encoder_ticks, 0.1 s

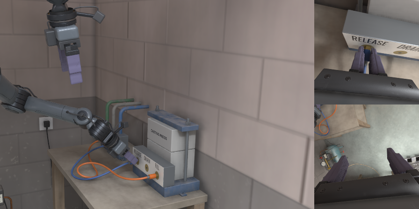R joints 142 25 -97 110 -71 43 -14, 379 -20 517, 10 22 -97, 35 -92 -17, 94. L joints 2 61 -17 97 -24 -45 -92, 546 526 79, 64 30 -70, 42 -91 -1, 17. Torso joints 503. Base. Camera 524 -992 648, 7 97 -21, 100 -7 3
3664,2332,947,3304,1240,2542,1894,94,2075,2743,1850,3150,1779,1541,1002,17,503,0,0,2048

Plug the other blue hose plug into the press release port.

3664,2333,947,3305,1240,2542,1894,94,2069,2746,1850,3154,1787,1544,1003,0,504,0,0,2048
